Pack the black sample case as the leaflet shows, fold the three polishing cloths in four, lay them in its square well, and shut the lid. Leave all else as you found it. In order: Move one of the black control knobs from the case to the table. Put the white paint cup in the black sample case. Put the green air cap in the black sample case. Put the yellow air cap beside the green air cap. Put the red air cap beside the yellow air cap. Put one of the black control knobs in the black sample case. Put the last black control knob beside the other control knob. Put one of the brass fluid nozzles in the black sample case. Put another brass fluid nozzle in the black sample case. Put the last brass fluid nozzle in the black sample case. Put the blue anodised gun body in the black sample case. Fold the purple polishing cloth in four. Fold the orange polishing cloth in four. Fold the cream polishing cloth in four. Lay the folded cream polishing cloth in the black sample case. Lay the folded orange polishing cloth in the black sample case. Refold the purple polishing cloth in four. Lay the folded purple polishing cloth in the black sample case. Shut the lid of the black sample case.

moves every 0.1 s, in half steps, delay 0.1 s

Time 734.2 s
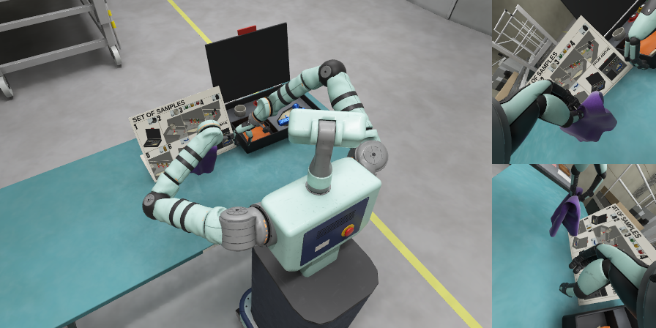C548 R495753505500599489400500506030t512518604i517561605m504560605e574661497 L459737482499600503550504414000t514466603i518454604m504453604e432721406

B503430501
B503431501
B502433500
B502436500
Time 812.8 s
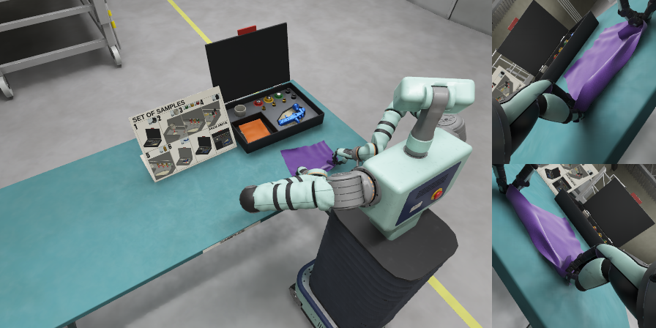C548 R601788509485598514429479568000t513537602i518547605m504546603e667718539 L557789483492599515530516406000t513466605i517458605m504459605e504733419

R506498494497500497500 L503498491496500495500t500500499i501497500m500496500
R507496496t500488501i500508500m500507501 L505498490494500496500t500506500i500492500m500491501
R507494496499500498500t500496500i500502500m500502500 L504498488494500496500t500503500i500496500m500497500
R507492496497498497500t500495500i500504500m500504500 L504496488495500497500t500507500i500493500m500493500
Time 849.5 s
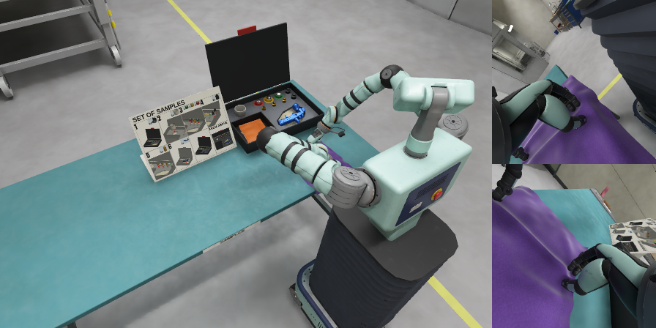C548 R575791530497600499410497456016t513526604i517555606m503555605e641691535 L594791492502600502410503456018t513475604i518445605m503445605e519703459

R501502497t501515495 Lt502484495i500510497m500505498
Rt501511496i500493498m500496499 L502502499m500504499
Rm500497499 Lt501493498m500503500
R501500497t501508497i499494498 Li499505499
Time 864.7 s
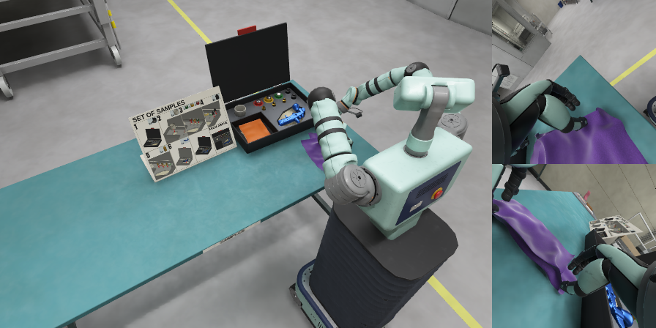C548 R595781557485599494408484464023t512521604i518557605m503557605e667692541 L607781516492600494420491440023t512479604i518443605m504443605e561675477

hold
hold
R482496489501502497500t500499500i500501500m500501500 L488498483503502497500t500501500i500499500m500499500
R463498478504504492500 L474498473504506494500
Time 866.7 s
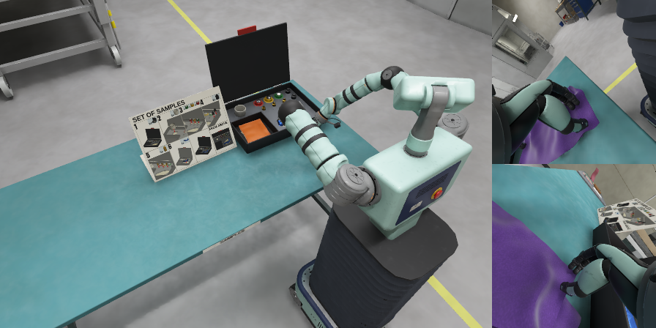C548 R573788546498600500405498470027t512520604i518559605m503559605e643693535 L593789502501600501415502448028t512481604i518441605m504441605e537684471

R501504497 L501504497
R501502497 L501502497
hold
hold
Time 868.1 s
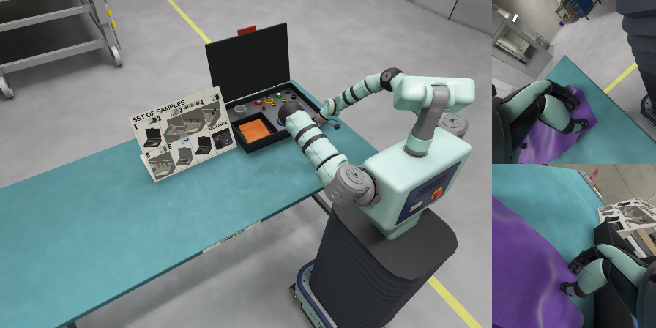C548 R573790547498600500404498470027t512520604i518559605m503559605e643695536 L593790502501600501415502448028t512481604i518441605m504441605e537685471

Rt501499500 L501502497
R499502498 L501502497t501500500
L499504498
R501504497t501499501 Lm499499500
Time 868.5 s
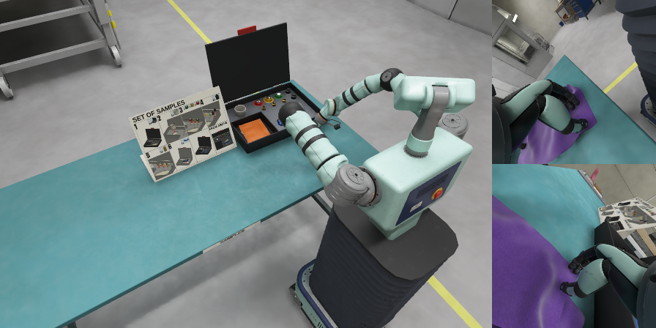C548 R573790546498600500404499470027t512519604i518559605m503559605e642695535 L593791502501600501415502448028t512482604i518441605m504441605e537686471

Lt501499501
L501502497
hold
Rt502498500
Lt502499500
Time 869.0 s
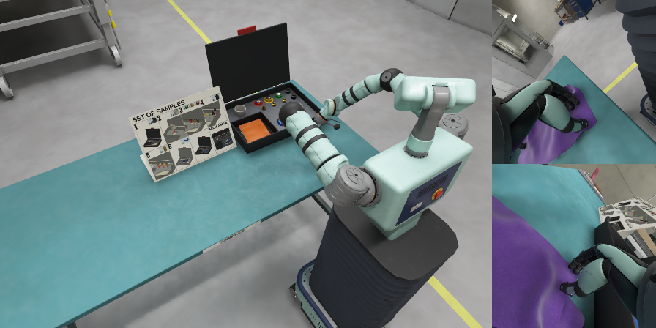C548 R573790546499600500404499470027t512519604i518559605m503559605e642695535 L593790502501600501415501448028t512481605i518441605m503440605e537686471

Lm501500500
Rt502498501
hold
Rt503499501 Lt503500500
R502504499
hold
R504504499499500503500t501503500i500497500m500499500 Lt501497500i500501500
Rt501509498i500494498m500497499 L502504499t501489498i500506499m500503500
R504504499t501515496i500490497m500495498 Lt502483496i500510498m500505499
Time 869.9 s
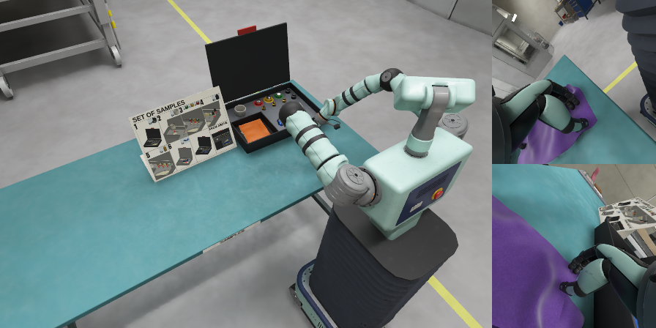C548 R573790547498600500405498470026t513520605i518559605m503559605e642695535 L593790502501600501414501448027t513481604i518441605m504441605e538686471

R504502499t502518495i499489497m500494499 L502502499t502482494i500511497m500506498
R504502499m500495499 L502502499t501487496i500509498m500505499
Rt501508498i500494499m500496500 L502500499m500504500
R504500499t500506498i500495499m500496499 L504500499t500495499i499504499
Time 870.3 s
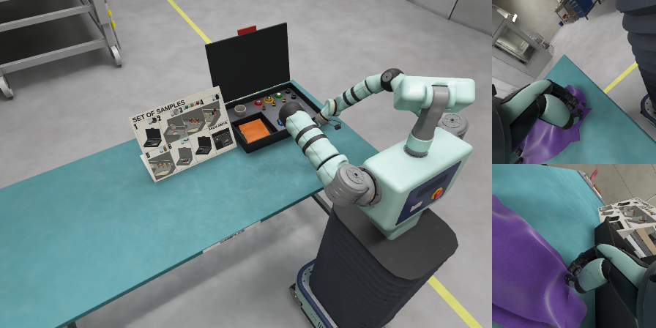C548 R574791547498600499404498470002t514536601i517548603m503553604e643696536 L593791502501600501414502448002t514464600i518451603m504447603e538686472

R504502499t500507498i500494499 L504502499t500493498i499506498m500503500
R504502499t500508497i500493498m500497499 L502502499m500503500
R506504498i500492498m500497500 L502504499t501492497i500507498m500503500
Rt501509496 L502504499
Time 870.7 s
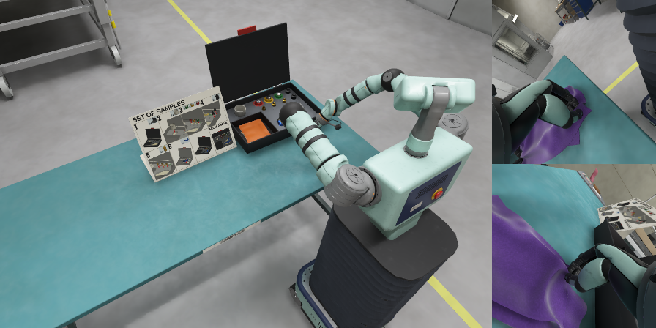C548 R574791547497600500404497470000t514536601i517548603m503549603e644696536 L594791502501600501415502448000t514464601i517452603m504450603e538686472

R506504500m500498500 L502504499t501491497i500508498
Rt500510496i499492497m500498500 L502504499m500502500
R506504500i499491497m500498500 L503504501m500502499
Rt500511496 Lt501489496i500509497m500503499
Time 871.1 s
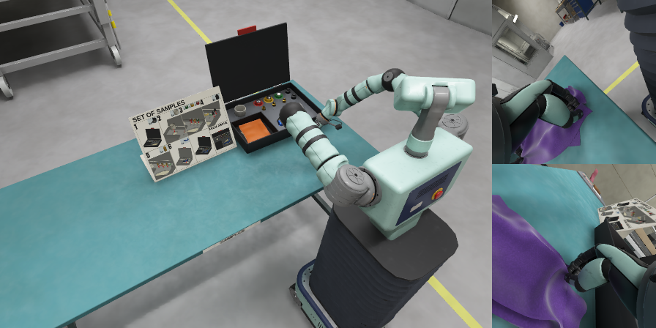C548 R575791547497600499405497470000t514536602i518547604m503547603e644696536 L594791503502600501415502448000t514464602i517452604m504452603e538687472

Rm500498499 L502504499
hold
Rt501512495i500490496m500498499 Lm500503499
L501504497t501488495
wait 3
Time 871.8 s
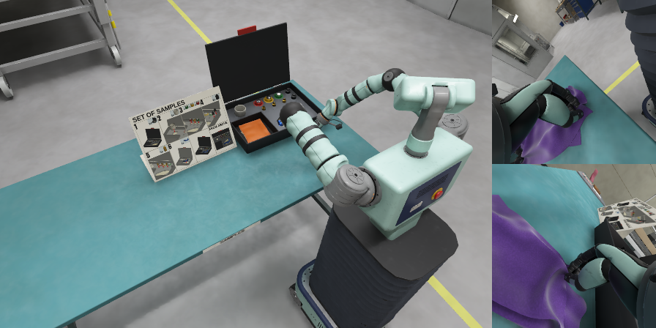C548 R575791547497600499405497470000t514536602i518547604m503545602e645696536 L594791503502600501415502448000t514464602i518453604m504453603e538687472

R504494499 L502492499499500503500
R504482501501500497500 L504480501
R503472503501500497500m500499500 L506472500499500503500
R502468499501500497500 L504470499i498510496
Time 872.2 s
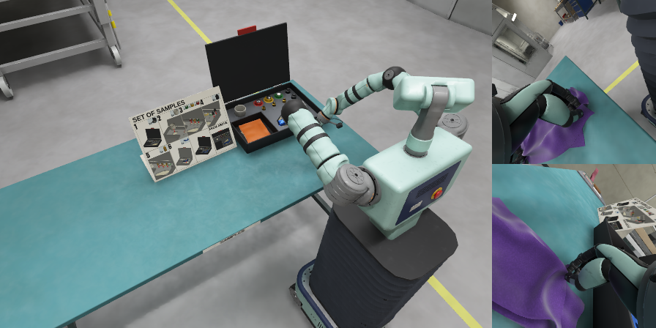C548 R576789548498600500404498471000t514537602i518547604m503545602e645694536 L595788503501600501415501448000t514464602i519452604m504453603e540684472

R501468497501500497500 L504468499m500503499
R502466499 L504466501498500501500
R501460502499498498500 L505462503
R501456504 L505456503t502488495
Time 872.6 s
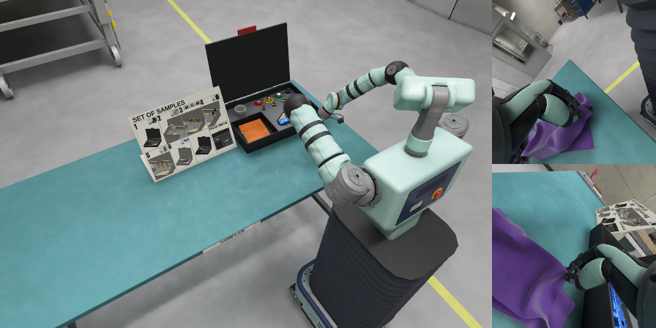C548 R576782548500600500404500470000t514537602i518547604m503544602e645688536 L596782504500600499415499448000t513464602i517452604m504453603e541678471

R501454502499498498500 L505454503
R500452500 L505452503
R501450502500498500500 L505450503
R499448503500496500500 L505450503
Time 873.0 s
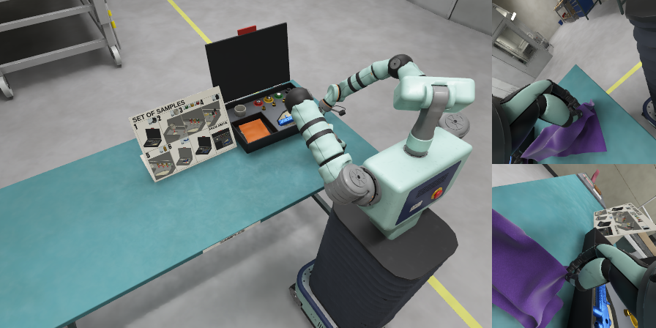C548 R576772549500600500405500469000t513537602i518547604m503544602e645680534 L597771505500600499415499448000t513464602i517452604m504453604e541670469

R498450501 L503452501
R495452497500498500500e507480496 L500452500
R487452494500498500500 L492450496
R480450490500498500500 L485450492
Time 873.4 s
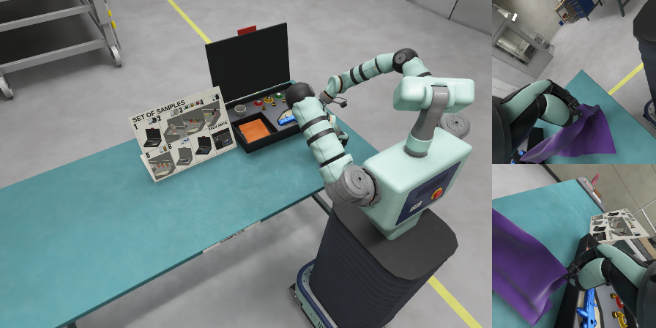C548 R576762550500600500406500467000t513537602i518547604m503544602e647673533 L597762506500600499415499448000t513464602i517452604m504453604e541662465

R472448486500498500500e492480488 L482450489500498500500
R472450484500498500500e491486490 L479452486
R472450484500498500500 L479452486500498500500
R472452484500498500500 L479452488500498500500
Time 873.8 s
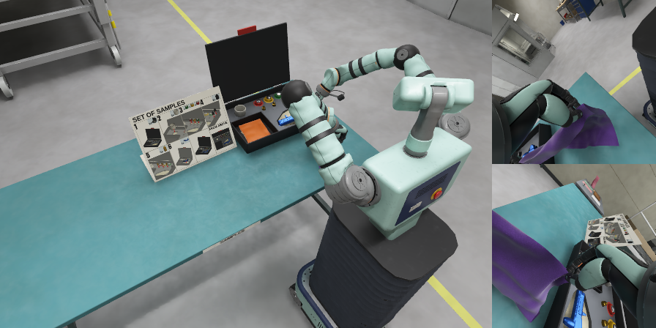C548 R570752548500600500406500466000t513537602i518547604m503544602e646668530 L593752504500600500415499447000t513464602i517452604m504453604e537655457

R472454484500496500500 L477454487500498500500
R469458483 L474460485e471488463
R466468480 L470468480498498501500e469494464
R463476477501502502500 L465478478498496501500e469496464
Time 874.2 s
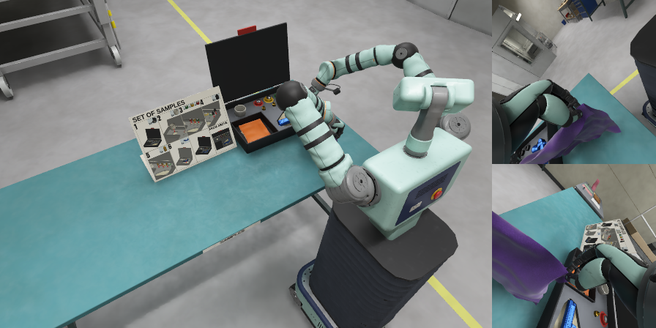C548 R562741544501600500407501464000t513537602i518547604m503544602e641663526 L587741501500600500416500446000t513464602i517452604m504453604e532650449

R460482475 L463484477
R460488473500502500500 L463486477500498500500
R460488473 L462488475
R462488475500502500500 L463490477500498500500
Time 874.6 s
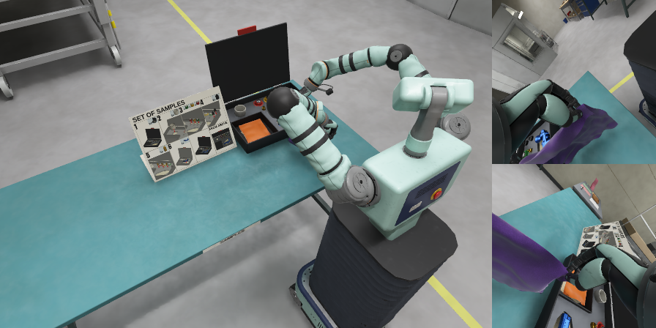C548 R553738538501600500406501465000t513537602i518547604m503544602e635663522 L578738496500600500417500444000t512464602i517452604m504453604e525649440

R467490477501504502500 L468490479
R472490480 L473490482499498503500
R480492485 L482492485
R491494490 L491494490
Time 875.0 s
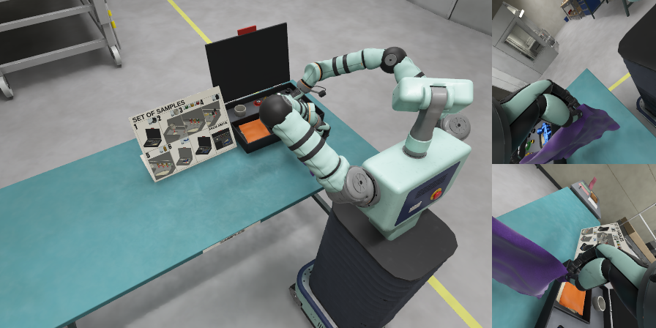C548 R545736534500600500406500467000t513537602i518547604m503544602e629663518 L571736491500600500418499443000t512464602i517452604m504453604e520649431

R498496494 L497496497500500500500
hold
hold
hold
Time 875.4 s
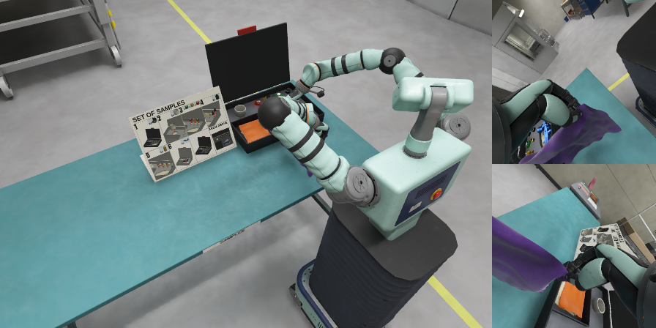C548 R544736533500600500406500467000t513537602i518547604m503544602e627663517 L570736491500600500418499443000t512464602i517452604m504453604e518649429

hold
hold
R504498501
L504498501
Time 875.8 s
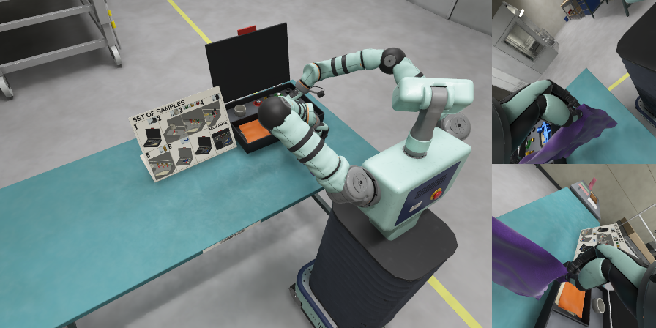C548 R544736533500600500406500467000t513537602i518547604m503544602e628663517 L570736491500600500418499443000t512464602i517452604m504453604e519649429

hold
hold
R503496497
hold
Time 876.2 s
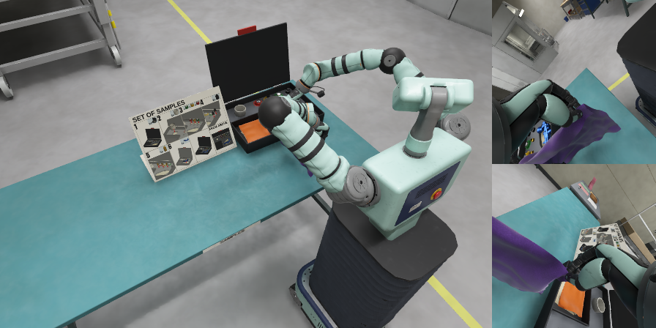C548 R545736533500600500406500467000t513537602i518547604m503544602e628663518 L570736491500600499418499443000t512464602i517452604m504453604e519649430

hold
hold
hold
hold
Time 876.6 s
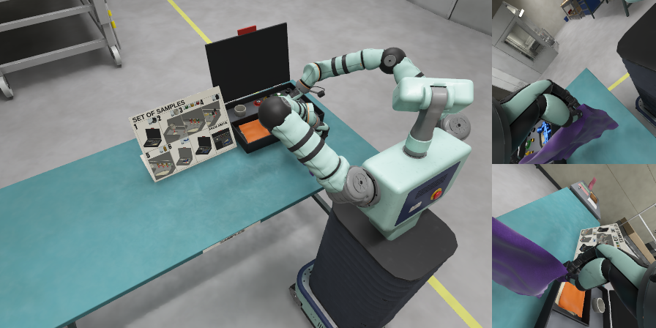C548 R545736533500600500406500467000t513537602i518547604m503544602e628663517 L570736491500600500418499443000t512464602i517452604m504453604e519649430

hold
hold
hold
hold
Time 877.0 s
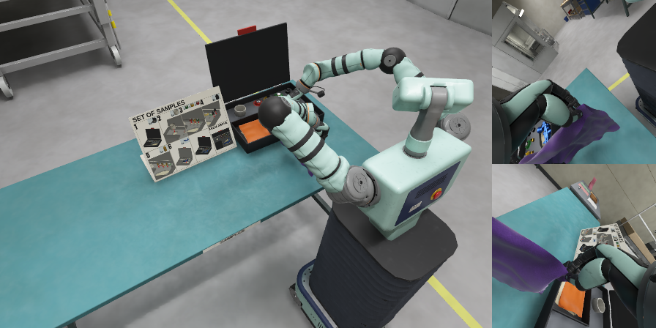C548 R545736533500600500406500467000t513537602i518547604m503544602e628663517 L570736491500600500418499443000t512464602i517452604m504453604e519649430

hold
hold
hold
hold
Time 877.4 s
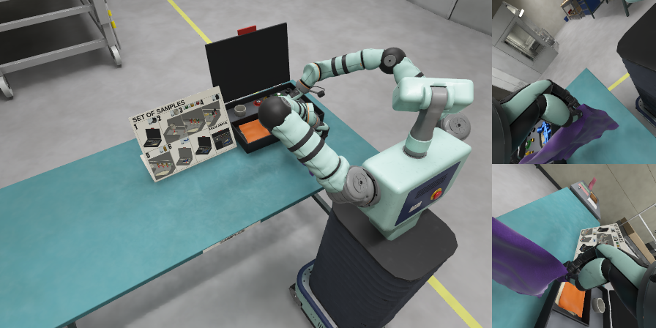C548 R545736533500600500406500467000t513537602i518547604m503544602e628663517 L570736491500600500418499443000t512464602i517452604m504453604e519649430

hold
hold
hold
hold
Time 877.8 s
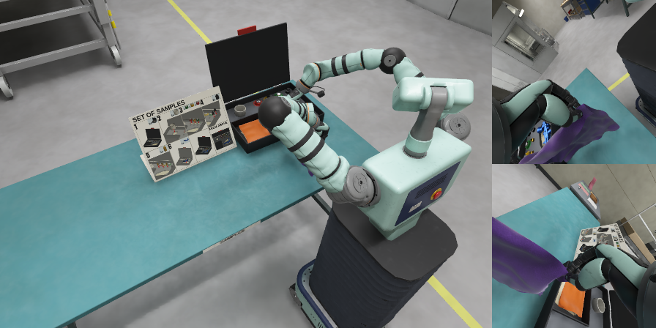C548 R545736533500600500406500467000t513537602i518547604m503544602e628663517 L570736491500600500418499443000t512464602i517452604m504453604e519649430

hold
R499504498500502500500 L499500496
R497512497 L496504495
R496516495500504500500 L496506495
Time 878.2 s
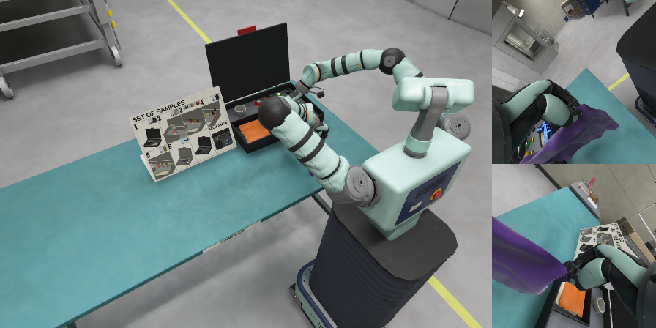C548 R544737533500600500405500468000t513537602i518547604m503544602e627664517 L570737491500600500418499443000t512464602i517452604m504453604e519649430

R498514494 L496508495500502500500
R498514494500504500500 L499508496
R501514496 L502506499
R506510500 L507506502502502499500
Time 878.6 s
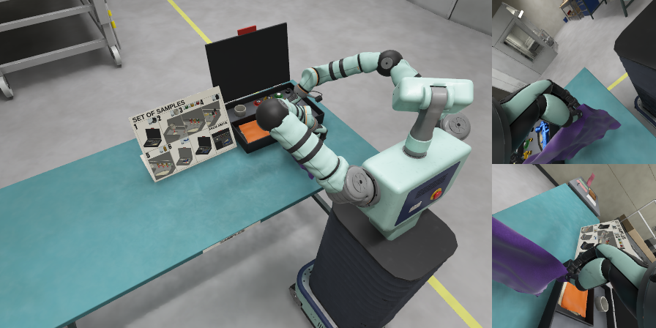C548 R543741532500600500405500470000t513537602i518547604m503544602e626665517 L569739490500600500418500443000t512464602i517452604m504453604e517651430

R512508504 L512508504
R517508507500498500500 L515508506
R517508507 L517508507
R517508507500498500500 L519508506
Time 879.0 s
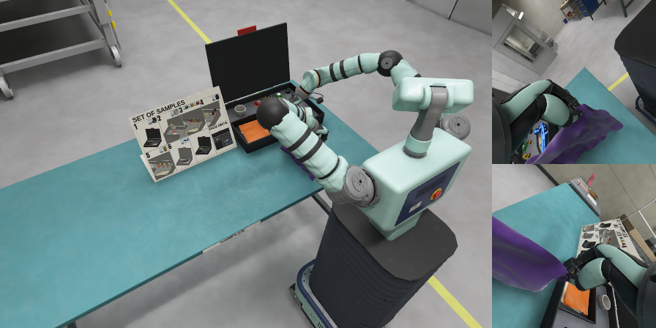C548 R545744533500600500405500470000t513537602i518547604m503544602e627667519 L571741491500600500417500444000t512464602i517452604m504453604e518652433

R517508507500496500500 L517508507500502500500
R517508507 L517508507
R517510507500498500500 L517510507
R520510508 L517512507
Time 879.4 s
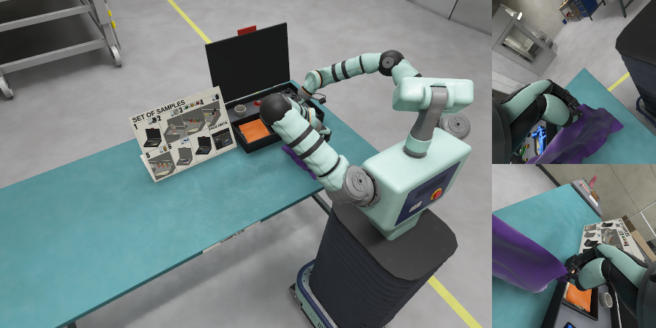C548 R548747535500600500405500468000t513537602i518547604m503544602e629668521 L574744493500600500417500445000t512464602i517452604m504453604e520652437

R520512508 L520512508
R519512506 L520512508
R520512508500498500500 L520512508
R518514509 L520514508
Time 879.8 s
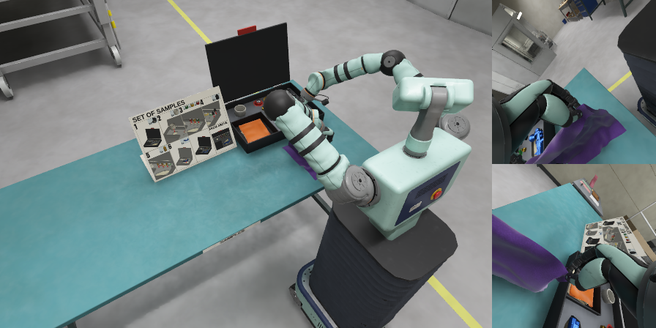C548 R552750537500600500406500467000t513537602i518547604m503544602e631669524 L577747495500600500417500445000t512464602i517452604m504453604e523653443

R518514509 L519514506
R520512508 L517514507
R520512508 L518514509
R520514508 L520514508
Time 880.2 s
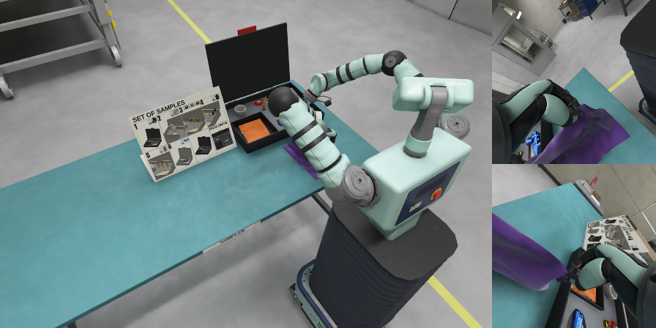C548 R556753540500600500406500466000t513537602i518547604m503544602e634671526 L581750497500600500417500445000t512464602i517452604m504453604e526655448

R520514508502498499500 L520514508
R520512508 L518514509
R517512507 L517514507
R517514507 L519514506
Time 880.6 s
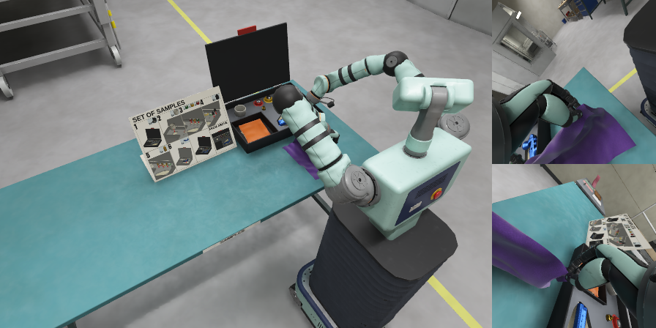C548 R560757543501600500406501466000t513537602i518547604m503544602e637673528 L585755500500600500417500445000t512464602i517452604m504453604e530657453

R519514506 L518512509
R520514508500498500500 L518514509
R518514509 L520514508
R518512509 L520514508
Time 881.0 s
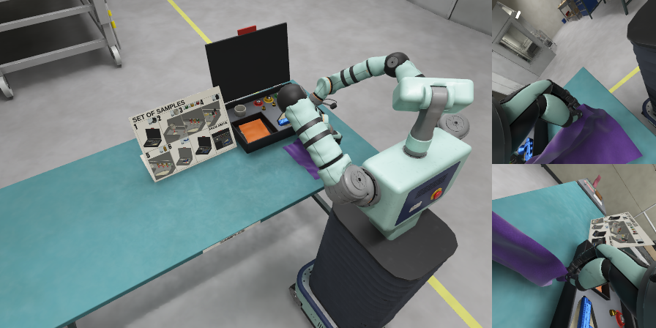C548 R564761545500600500406501465000t513537602i518547604m503544602e639675530 L589758503500600500417500445000t512464602i517452604m504453604e534659458

R520512508 L517514507
R519514506 L517514507
R517512507 L517512507
R515510508500498500500 L515510506
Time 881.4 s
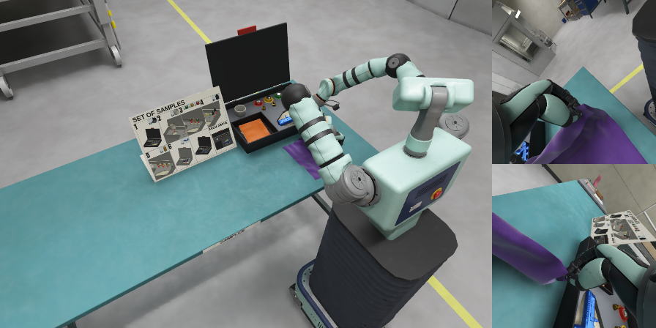C548 R568765547500600500406501465000t513537602i518547604m503544602e642678532 L593762505500600500417500445000t512464602i517452604m504453604e538662462

R513510506 L512508504
R509506503 L509506503
R506502500 L507504502
hold
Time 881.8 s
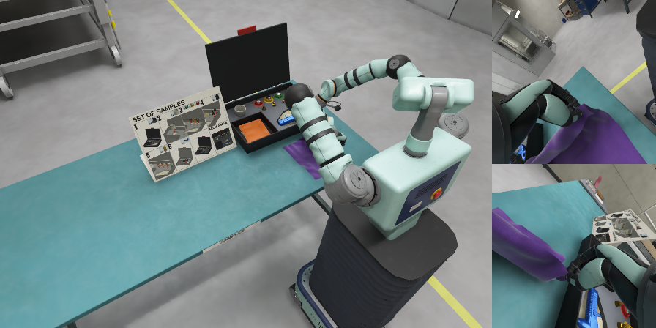C548 R570767549500600500407500464000t513537602i518547604m503544602e643680534 L596764506500600500417500445000t512464602i517452604m504453604e540664465

hold
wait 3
R499496496 L499498496
hold
hold
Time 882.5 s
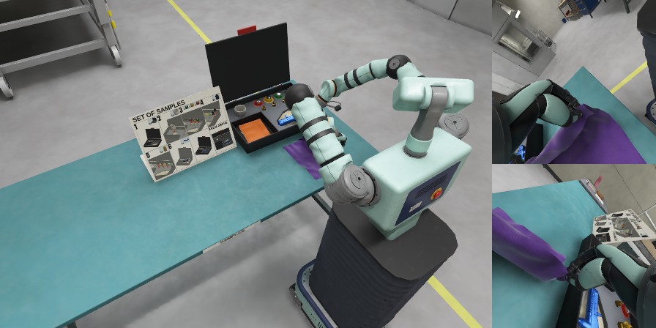C548 R570767549501600500407501464000t513537602i518547604m503544602e643680534 L596765506500600500417500445000t512464602i517452604m504453604e540664465

hold
hold
hold
hold
hold
hold
hold
L499496498
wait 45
R494502496499500503500 L496504495499500503500
R490508495496500508500 L493510492496500508500
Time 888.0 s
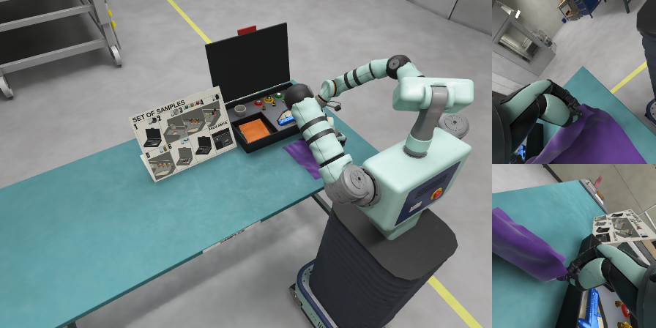C548 R570767549501600500407501464000t513537602i518547604m503544602e643680534 L595765506500600500417500445000t512464602i517452604m504453604e540664465

R489510493495500510500 L491510492494500508500
R491510492496500508500 L492510494496500508500
R489508493496500508500 L493510492496500508500
R489510493495500510500 L492510490494500508500
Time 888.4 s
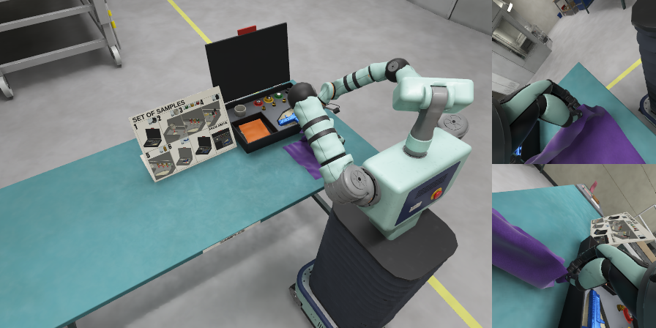C548 R568770548496600497407495464000t513537602i518547604m503544602e644685535 L594767505496600497417495445000t512464602i517452604m504453604e543663466

R489508491495500510500 L491510490495502510500
R489508491496500508500 L491512490497502509500
R489510491496500508500 L491510492496500508500
R487508492495500510500 L491510492494498508500
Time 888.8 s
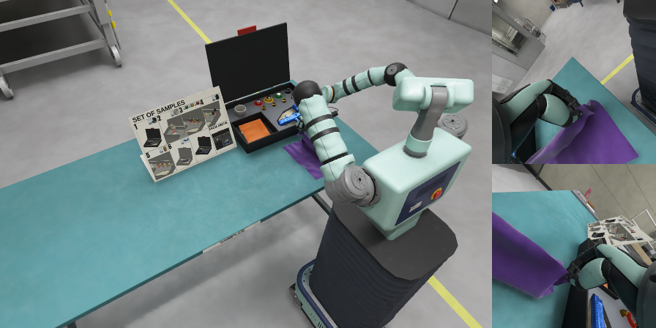C548 R565773546489599493408487464000t513537602i518547604m503544602e645690536 L591771503488599493417486446000t512464602i517452604m504453604e547663468

R487510494495500510500 L489510493495498510500
R489508493495500510500 L491510490495498510500
R489508491495500510500 L491510490495498510500
R489508491497500509500 L491510492495498510500
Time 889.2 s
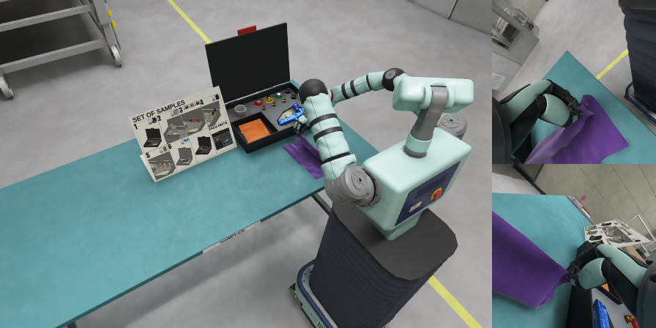C548 R562775545483598489409480465000t513537602i518547604m503544602e645697537 L589773502482598489418480446000t512464602i517452604m504453604e552662469

R489508491495500510500 L491510492495498510500
R489508491495500510500 L491510490497500509500
R489510491495500510500 L491510490497500509500
R489508493495500510500 L491510490495498510500
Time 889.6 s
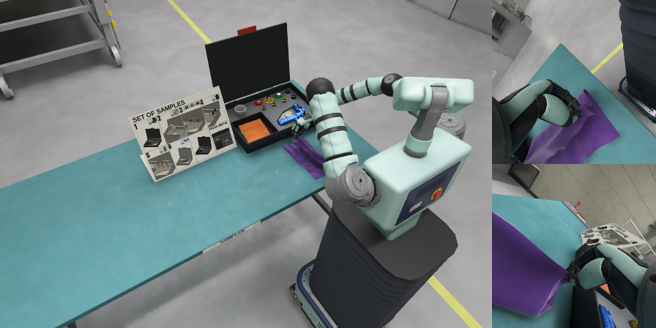C548 R559778543475596485411471465000t513537602i518547604m503544602e646703537 L586776501475596485421471446000t512464602i517452604m504453604e558662471

R489506493496498508500 L491508492494498508500
R491506492498498507500 L494506494496498506500
R494504494497500505500 L494504494497500505500
R496500495 L496502495
